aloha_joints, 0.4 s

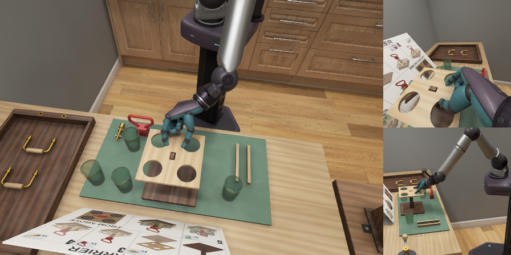R joints -43 47 -16 100 95 -35 12, 631 173 158, 64 22 -73, 35 -94 3, 21, tips 15 21 124, 15 71 125, 7 45 63, -10 42 56, -22 42 51. Torso joints 726. Camera 955 375 734, -55 -26 -79, -48 88 5
[-0.752, 0.817, -0.288, 1.745, 1.663, -0.616, 0.211, 0.22, 0.015, 0.021, 0.124, 0.015, 0.071, 0.125, 0.007, 0.045, 0.063, -0.010, 0.042, 0.056, -0.022, 0.042, 0.051, 0.726]

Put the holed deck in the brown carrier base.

[-0.756, 0.873, -0.289, 1.730, 1.640, -0.616, 0.272, 0.06, 0.017, 0.044, 0.118, 0.018, 0.048, 0.119, 0.007, 0.045, 0.063, -0.010, 0.042, 0.056, -0.022, 0.042, 0.051, 0.726]
